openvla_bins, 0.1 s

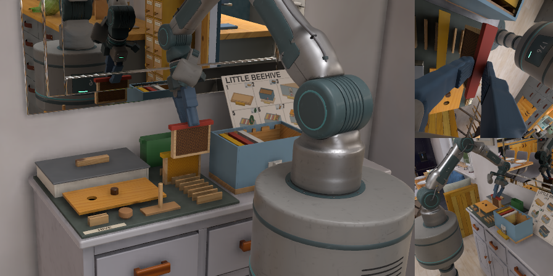R -41 -45 1743, 20 98 -7, 47 -16 -87, 19. Base. Camera 748, 3 -94 -33

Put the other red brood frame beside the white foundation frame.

128 124 127 128 129 128 27 128 128 128
